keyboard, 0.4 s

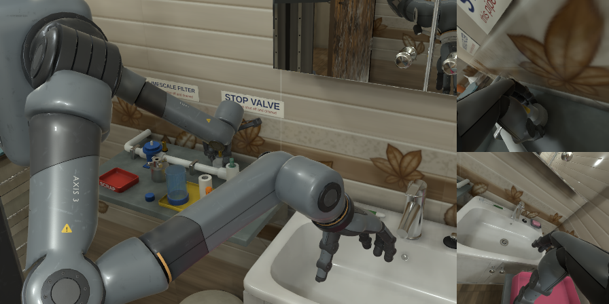R 173 603 715, 0 100 1, 82 0 57, 96, tips 17 -13 122, 29 106 123, 6 107 125, -18 107 121. L -60 799 1411, 0 100 1, 46 1 -89, 41, tips 17 -17 124, 26 -75 125, 6 -74 124, -14 -43 56. Base. Camera 819, -2 48 88, 100 5 0

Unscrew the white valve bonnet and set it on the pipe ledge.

L> r5 z12 thumb 0 7 0 index 1 -7 0 middle 0 -9 0 ring 0 1 3
